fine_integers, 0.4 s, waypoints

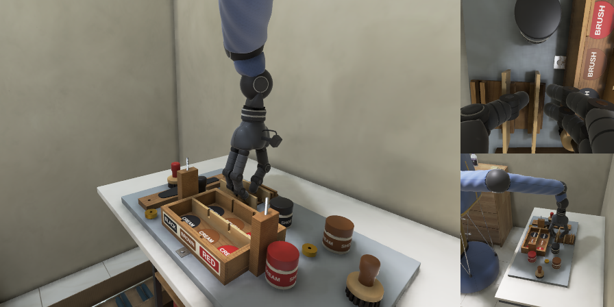R 861 -103 78, -6 -1 -100, -100 -5 6, 23, tips 0 -24 177, 15 22 178, -15 21 178. Base. Camera 445 -565 376, 58 75 -31, 80 -60 3
86119,-10267,7848,22448,-21262,-543,2267,0,-2378,17674,1517,2200,17802,-1517,2079,17844,0,0,0

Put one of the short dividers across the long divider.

86095,-10280,6275,22460,-21273,-536,590,0,-1461,17679,1517,1393,17807,-1517,1112,17852,2,-1,-3
